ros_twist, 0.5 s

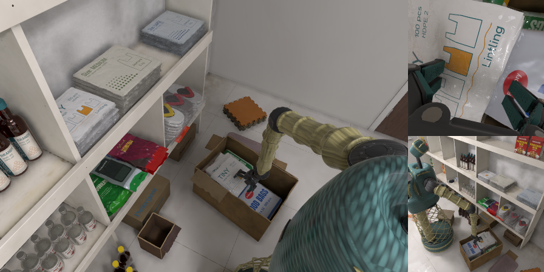R 456 -605 285, 38 -4 -93, -92 10 -38, 112. Camera 273 350 1782, 31 -57 -76, -83 -55 8

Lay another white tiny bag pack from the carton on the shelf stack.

twist: {linear: {x: 0.054, y: -0.006, z: -0.024}, angular: {x: -0.06, y: -0.62, z: 0.00}}
gripper: {position: 0.112}
